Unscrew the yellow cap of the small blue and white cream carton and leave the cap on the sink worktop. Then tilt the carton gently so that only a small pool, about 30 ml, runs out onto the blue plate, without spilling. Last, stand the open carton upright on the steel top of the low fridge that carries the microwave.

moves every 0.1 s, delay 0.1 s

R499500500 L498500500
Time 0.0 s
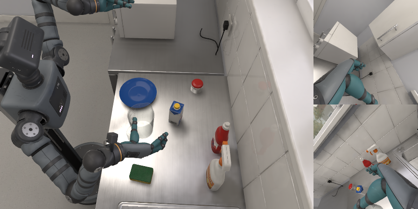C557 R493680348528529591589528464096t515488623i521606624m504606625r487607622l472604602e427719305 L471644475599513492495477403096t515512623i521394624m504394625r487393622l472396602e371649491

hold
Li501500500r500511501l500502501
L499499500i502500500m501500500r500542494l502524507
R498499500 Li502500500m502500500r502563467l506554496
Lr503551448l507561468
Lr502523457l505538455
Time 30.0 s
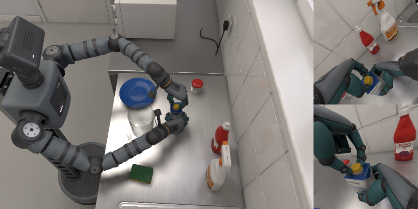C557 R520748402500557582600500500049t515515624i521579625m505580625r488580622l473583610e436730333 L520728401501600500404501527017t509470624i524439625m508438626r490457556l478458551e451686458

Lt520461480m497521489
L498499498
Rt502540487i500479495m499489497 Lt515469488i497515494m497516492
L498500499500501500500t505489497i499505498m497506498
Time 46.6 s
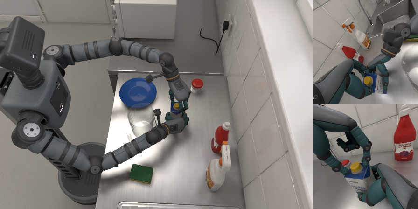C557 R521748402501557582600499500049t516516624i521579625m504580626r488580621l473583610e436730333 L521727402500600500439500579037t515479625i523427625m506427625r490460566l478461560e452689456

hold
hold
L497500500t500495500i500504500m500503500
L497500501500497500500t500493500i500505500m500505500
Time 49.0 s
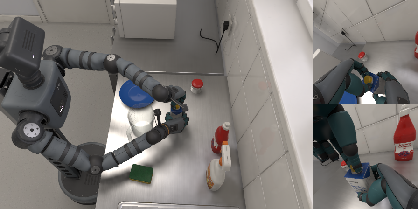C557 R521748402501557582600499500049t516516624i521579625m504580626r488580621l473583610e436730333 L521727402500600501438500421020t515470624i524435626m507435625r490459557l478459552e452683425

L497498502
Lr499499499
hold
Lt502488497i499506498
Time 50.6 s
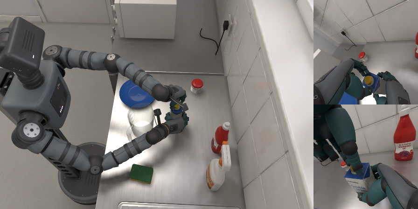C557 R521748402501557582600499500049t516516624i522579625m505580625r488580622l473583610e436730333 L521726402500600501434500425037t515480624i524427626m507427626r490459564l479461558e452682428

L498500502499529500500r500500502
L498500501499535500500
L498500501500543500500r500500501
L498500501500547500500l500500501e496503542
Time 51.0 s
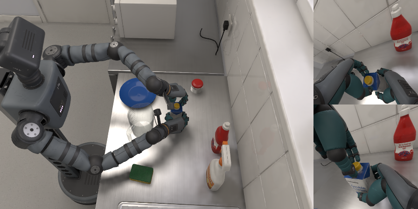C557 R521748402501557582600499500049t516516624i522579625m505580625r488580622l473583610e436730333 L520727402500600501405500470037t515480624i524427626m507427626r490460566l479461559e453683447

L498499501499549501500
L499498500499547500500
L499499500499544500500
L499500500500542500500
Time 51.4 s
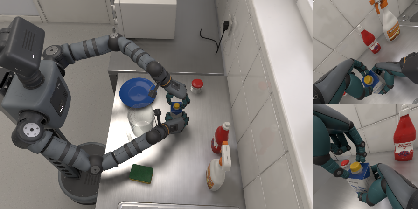C557 R521748402501557582600499500049t516516624i522579625m505580625r488580622l473583610e436730333 L520726402499600500408499540037t515480624i524427626m507427626r490460566l478461560e451686459

L499500500500541500500
L499500500500539499500
L498500500500526499500
hold
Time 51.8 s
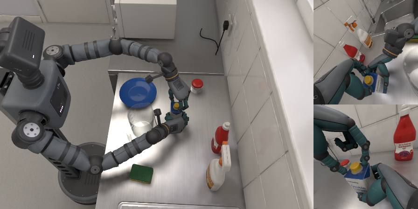C557 R521748402501557582600499500049t516516624i522579625m505580625r488580622l473583610e436730333 L520727402500600500440500580037t515480624i524427626m507427626r490460566l478461560e452690456

L498499500500502500500
hold
hold
Rt501539488
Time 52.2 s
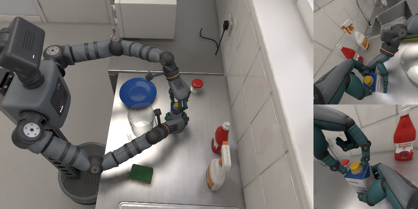C557 R521748402501557582600499500049t516516624i522579625m505580625r488580622l473583610e436730333 L520726402500600500442500581037t515480624i524427626m507427626r490460566l478461560e452690456

hold
L499500500
hold
hold
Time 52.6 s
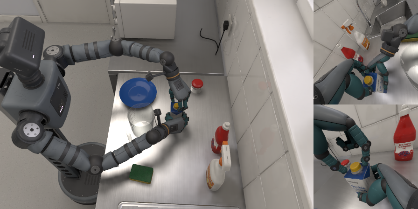C557 R521748402501557582600499500049t516516624i522579625m505580625r488580622l473583610e436730333 L520726402500600500442500581037t515480624i524427626m507427626r490460566l478461560e452690455

hold
L498500500t500495500i500506500m500506500
hold
Lt500495500i500506500m500506500
Lt500496500i500506500m500506500
Lt500496500i500506500m500506500
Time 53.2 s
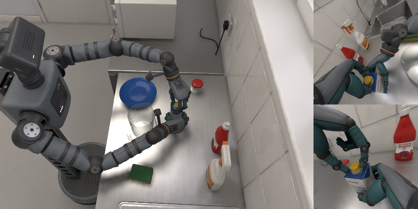C557 R521748402501557582600499500049t516516624i522579625m505580625r488580622l473583610e436730333 L520727402500600500442500581026t515474624i524434626m507434626r490460566l478461560e452690455

Lt500496500i500506500m500501500
Lt500499500i499502499m500502499
Lt501494499i499504499m499505498r500500499l501500499
Lt501489497i498506498m499507497r500500497l501500497
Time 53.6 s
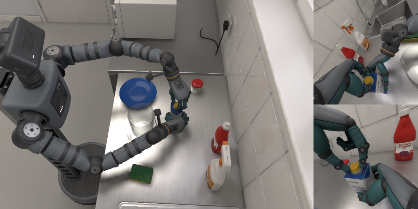C557 R521748402501557582600499500049t516516624i522579625m505580625r488580622l473583610e436730333 L520726402500600500442500581022t515473625i524436626m507435626r490460566l478461560e452690455

Lt501491498i499505499
L498500500500492500500i499505498m500505498r500500497l501500497
L498499500500476500500r500500497l501500498
L498499501500464500500l501500498e497491511
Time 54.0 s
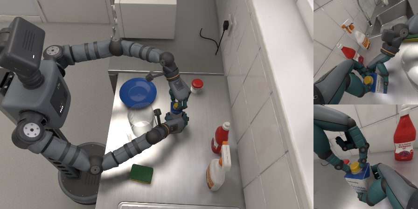C557 R521748402501557582600499500049t516516624i522579625m505580625r488580622l473583610e436730333 L520727402499600500434500575020t515472624i524437626m506436625r490460562l479461556e451689458

L498500501500459500500t501491498m500506498r500500497l500500498e499492503
L498499500500457500500t501489497i499507499m500507498l500500498
L498499499500455500500t501488496i499507498r500499497l500500498
L498499499500453500500m500508497l500499498
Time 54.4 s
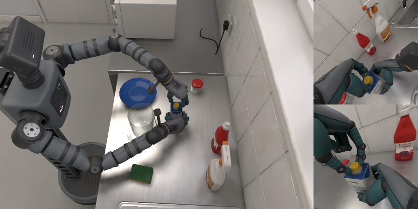C557 R521748402501557582600499500049t516516624i522579625m505580625r488580622l473583610e436730333 L520726402499600500403499523020t514471624i524437626m506436626r490460559l479461554e451685457

L498500500500453500500t502489497r500499498
L499499500500453499500r500499498l500499499
L498499500500456500500
L498499500500459500500e497497448
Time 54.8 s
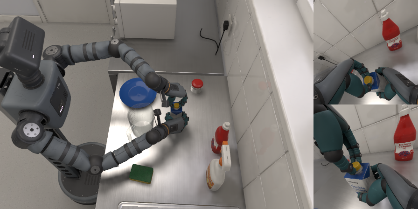C557 R521748402501557582600499500049t516516624i522579625m505579625r488580622l473583610e436730333 L520726402500600500411500454020t515472624i524437625m507436626r490459557l478459552e453683440

L498499500500469500500r499498499l500499499
L497499500500485500500
hold
Rm499488497
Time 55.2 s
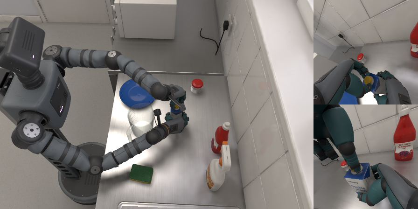C557 R521748402501557582600499500049t516516624i522579625m505579625r488580622l473583610e436730333 L520726402500600500433500425020t515472624i524437625m507437625r490457556l478458551e452683429

hold
L498496501
L498489501
L498484500
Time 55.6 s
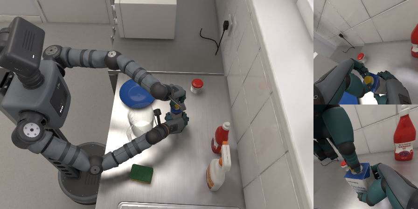C557 R521748402501557582600499500049t516516624i521579625m504579625r488580622l473583610e436730333 L520725402500600500433500426020t516472624i524437625m507437625r490457556l478458551e452681428

L498484500
L498488501t500488497m499506498
hold
hold
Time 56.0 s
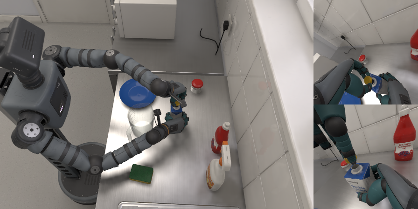C557 R521748402501557582600499500049t516516624i521579625m504580625r488580622l473583610e436730333 L520719402500600500433500426020t515472624i524437625m506437625r490457556l478458551e452679427

hold
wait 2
L498500502
hold
L498500502
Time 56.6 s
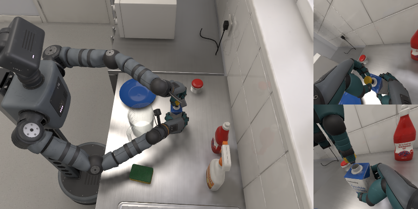C557 R521748402501557582600499500049t516516624i521579625m504579625r488580622l473583610e436730333 L520719402500600500433500426020t515472624i524438625m506437626r490457556l478458551e452679427

hold
hold
R498501500t500530493i499483497m500491498r500495499 L497502514500505500500
R498499500t500511499i500494500m500497500r500498500 L496504529500511500500
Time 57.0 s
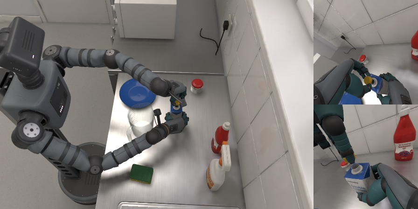C557 R521748402501557582600499500049t516516624i521579625m504580625r488580622l473583610e436730333 L520719402500600500432500427020t515472624i524438625m506437626r490457556l478458551e452679432

R498499501t500499500i500501500m500501500r500501500 L496506542500515500500e501503562
Rr500502500l500502500 L494508548500518500500t499488497e495503565
R497499501t500499500i500502500m500502500r500502500 L493508550499519500500
Rt500499500i500502500m500502500r500503500l500503500 L493509549499519500500
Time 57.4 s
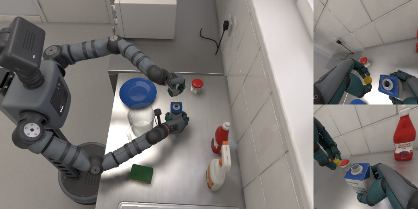C557 R521748402500557582600500500054t516513624i521581625m504581625r488581622l473584610e436730332 L519723421500600501417500445020t514472624i524438625m506437626r490457556l478458551e450681460

Rt500495500i500505500m500506500r500505500l500505499 L495515547500518500500
R498498499t500490500i500511500m500511500r500510500l500510497 L496523543500516500500
R498493491t500487500i500514500m500514500r500513500l500513496 L496532533500511500500
R498486481i500508500m500508500r500509500l500509497 L497539522500507500500e490516516
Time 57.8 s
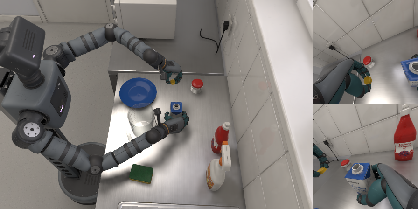C557 R520748402500558582600500500070t516506624i521590626m504590626r488589622l473592608e436729331 L517731441500600500405500468020t513472624i524438625m506436626r490457556l478458551e441688479

R498482475t499496500i500502500m500502500r500503500l500503499 L497543511t502488497
R499480473l500498501 L498542505
R498478472l500497501 L498538503
R498476473 L498530502
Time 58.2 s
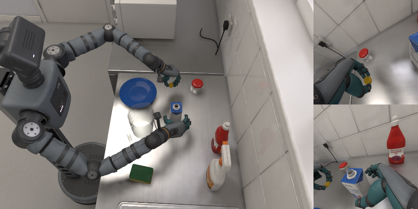C557 R520740391501558582600500499081t515499624i522595626m504595626r488595622l473597606e435726324 L516749446500600500404500472020t514472624i524438625m506436626r490457556l478458551e439695482

R498473473 L498521500
R498471474 L498514500
R497476478
R498481483 L499501500
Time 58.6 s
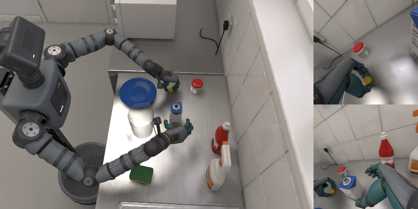C557 R520728380501557582600500499081t515499624i521595626m504595626r488595622l473595606e435721317 L516758446500600500404500472020t514472624i524438625m506437626r490457556l478458551e439698481

R498490491
hold
hold
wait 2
R499500500
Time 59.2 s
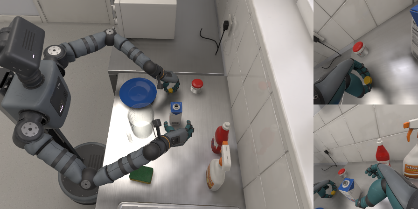C557 R520725377500557582600500500081t515499624i521595626m504595626r488595622l473596606e435720316 L516758446500600500404500471020t514472624i524438625m506437625r490457556l478458551e439698481

R500500500
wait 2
R498500500
hold
L499499500500501500500t501494499i499503499m500503499
Lt500501500i500501500m500501500
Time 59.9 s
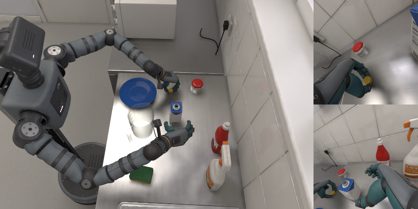C557 R520725377500557582600500500081t515499624i521595626m504595626r488595622l473596606e435720316 L516758446500600500404500472020t514472624i524438625m506437625r490457556l478458551e439698481

Li500499500m500499500
Lt500501500i500498500m500498500
L498499499t500501500i500497500m500497500
Lt500502500i500497500m500497500
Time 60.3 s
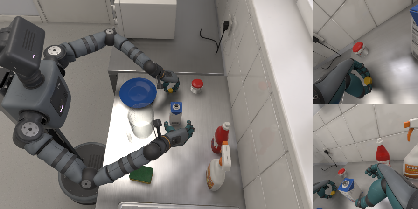C557 R520725377500557582600500500081t515499624i521595626m504595626r488595622l473596606e435720316 L516758446500600500404500472024t514474624i524436625m506435626r490457556l478458551e439698481

Lt500508500i500491500m500490500r500501504l500501503
Lt501513500i500486500m500486500
Lt501516500i500482500m500483500r500502507l501502506
Lt501517500i500482500m501483500l501501503
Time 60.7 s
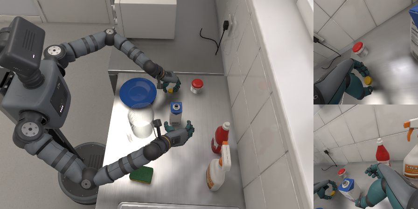C557 R520725377500557582600500500081t515499624i521595626m504595626r488595622l473596606e435720316 L516758446500600500404500472045t514484624i524424625m506423626r490458559l478459554e439698481

Lt500514500i500485500m501486500r500499503l500500503
Lt500508500r500500502l500500502
Lr500500502
Lr500501503
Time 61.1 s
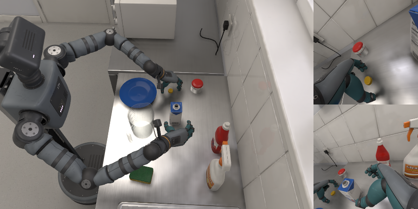C557 R520725377500557582600500500081t515499624i521595626m504595626r488595622l473596606e435720316 L516758446500600500404500472078t515500624i524407625m507407626r490459564l478460558e439698481

L499499500r500501501l501500501
L499498500r500501501
L499490499
L498479499l500501501
L496470501497501499500e499486504
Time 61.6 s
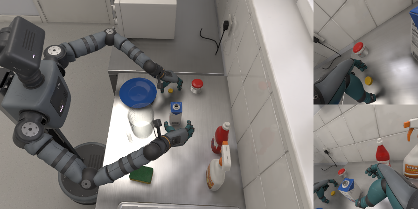C557 R520725377500557582600500500081t515499624i521595626m504595626r488595622l473596606e435720316 L516755446500600500404500472078t515500624i524407625m507407626r490460566l479460559e439697482

L493467503492502499500
L491471504487503499500
L490480505484505499500
L490486505483505498500
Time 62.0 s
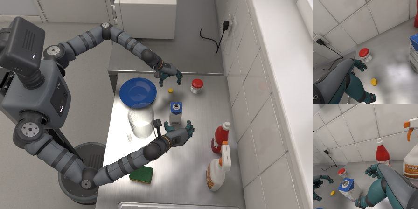C557 R520725377500557582600500500081t515499624i521595626m504595626r488595622l473596606e435720316 L514743447502599486403498476078t515500624i524407625m507406626r490460566l478461560e432693489

L489487505483505498500
L490488503483505498500
L492488500482505498500
L495490496482505498500
